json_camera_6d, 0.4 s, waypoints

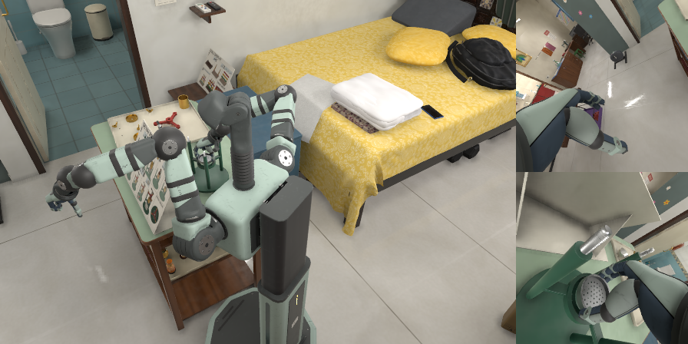R -234 -64 1749, 2 74 67, -95 -20 25, 58, tips 13 3 105, 20 73 105, 5 74 105, -9 37 47. L -580 117 1206, 2 74 67, 93 23 -28, 72, tips 12 3 105, 20 -82 106, 5 -82 105, -8 -34 55. Base. Camera 2032, -2 -74 -67
{"right": {"position": [-0.234, -0.064, 1.749], "rotation": [-0.322, 0.638, -0.699, -0.947, -0.201, 0.253], "gripper": 0.058, "thumb": [0.013, 0.003, 0.105], "index": [0.020, 0.073, 0.105], "middle": [0.005, 0.074, 0.105], "ring": [-0.009, 0.037, 0.047]}, "left": {"position": [-0.580, 0.117, 1.206], "rotation": [0.366, -0.628, 0.687, 0.930, 0.233, -0.283], "gripper": 0.072, "thumb": [0.012, 0.003, 0.105], "index": [0.020, -0.082, 0.106], "middle": [0.005, -0.082, 0.105], "ring": [-0.008, -0.034, 0.055]}, "base": [0.000, 0.000, 0.000]}

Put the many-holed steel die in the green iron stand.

{"right": {"position": [-0.234, -0.058, 1.753], "rotation": [-0.321, 0.639, -0.699, -0.947, -0.198, 0.254], "gripper": 0.043, "thumb": [0.015, 0.026, 0.103], "index": [0.018, 0.061, 0.104], "middle": [0.006, 0.064, 0.104], "ring": [-0.009, 0.037, 0.047]}, "left": {"position": [-0.580, 0.117, 1.206], "rotation": [0.366, -0.628, 0.687, 0.930, 0.233, -0.283], "gripper": 0.072, "thumb": [0.012, 0.003, 0.105], "index": [0.020, -0.082, 0.106], "middle": [0.005, -0.082, 0.105], "ring": [-0.008, -0.034, 0.055]}, "base": [0.000, 0.000, 0.000]}
